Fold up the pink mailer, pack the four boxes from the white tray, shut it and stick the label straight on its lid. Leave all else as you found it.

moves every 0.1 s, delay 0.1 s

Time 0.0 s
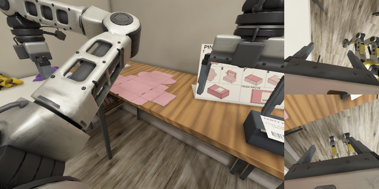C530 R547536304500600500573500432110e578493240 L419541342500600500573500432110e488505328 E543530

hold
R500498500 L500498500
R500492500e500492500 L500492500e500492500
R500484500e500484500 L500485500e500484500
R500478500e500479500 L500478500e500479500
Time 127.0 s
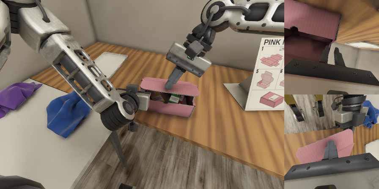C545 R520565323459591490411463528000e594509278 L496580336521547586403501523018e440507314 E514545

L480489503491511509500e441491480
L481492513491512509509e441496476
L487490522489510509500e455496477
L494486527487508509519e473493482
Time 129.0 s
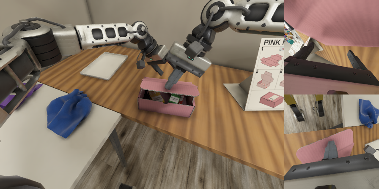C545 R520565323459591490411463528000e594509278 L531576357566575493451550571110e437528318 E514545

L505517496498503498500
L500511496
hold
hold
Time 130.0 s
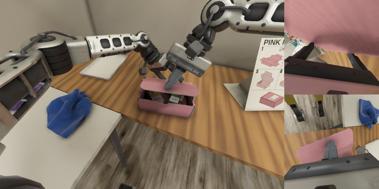C545 R521565323459591488411464528000e593509278 L534584355567572485457555572110e442535318 E514545

R503490496491497502500
R500492488491498502500
R497496481491499502500
R496501478491500502500
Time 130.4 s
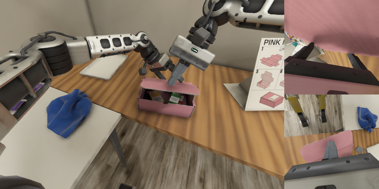C545 R522561321457587476411465530000e592510279 L534584355567572485457555572110e442535318 E514545

R495504480492500501500
R495510487494500501500
R495515494495500501500
R498516501
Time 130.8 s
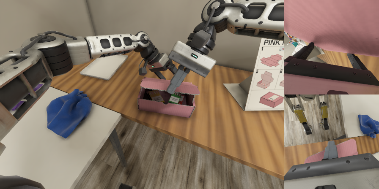C545 R520563313455583466412466534000e593512279 L534584355567572485457555571110e442535318 E514545

R500516505499500500500
R501518507502500499500e498505502
R502521508505501499500e501504500
R503521510510501498500e504502498
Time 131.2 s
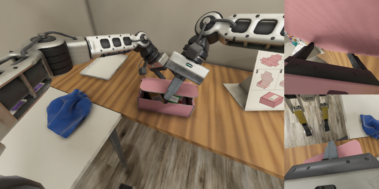C545 R519570313456582463412467534000e592516281 L534584356568572486457555572110e442535318 E514545

R504522512514501497500e506499496
R504520514517501497500e506495495
R505517515519501497500e507494494
R505513516520501496500 L500502496
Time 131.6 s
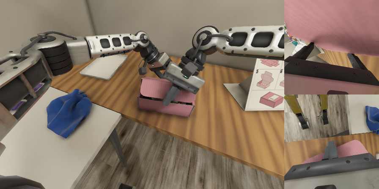C545 R519579316458588478411465528000e594516280 L534583356568572486457555572110e442535318 E514545

R505510517520501496500
R505507519520500496500
R505505520520500497500
R506502520519500497500
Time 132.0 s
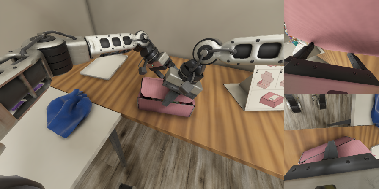C545 R521584321463593502409463519000e596513278 L534583356568572485457556571110e442535318 E514545

R506500519516501497500
R504499513507501499500
R502498505499500501500
R501498501494500501500
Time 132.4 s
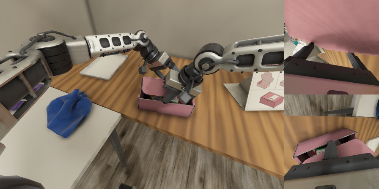C545 R522586327466592520408463512000e596511277 L534582356568571485457556571110e442535318 E514545

R501498499493500501500
R500498500 L500507498501501504500
L500509499502499507500
L499512500503499511500
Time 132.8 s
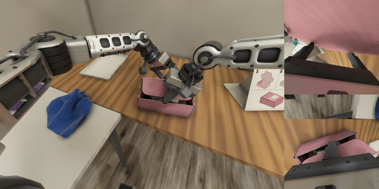C545 R522586326464593511408463515000e596513277 L534583356567572485456556571110e442535318 E514545

L498515500503499513500
L499514499503500512500
L498515498503501510500
R502497503501500500500
